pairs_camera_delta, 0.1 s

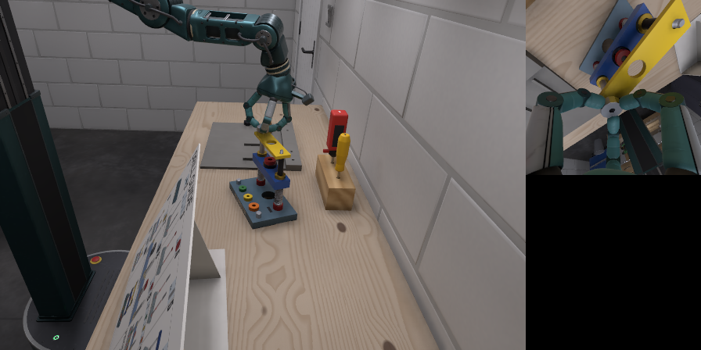R -2 -114 914, -31 88 35, -83 -7 -55, 25, tips 0 -22 135, 16 9 135, -19 11 136. Base. Camera 547, 4 -86 -51

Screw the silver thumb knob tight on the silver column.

position x=+0 y=-2 z=+3 rotation rx=-0.8 ry=+20.3 rz=+11.9 grip=-15 thumb thumb_x=+0 thumb_y=+12 thumb_z=-7 index index_x=-18 index_y=-9 index_z=-14 middle middle_x=+19 middle_y=-10 middle_z=-15 | base forward=+0 left=+0 turn_left=+0.0
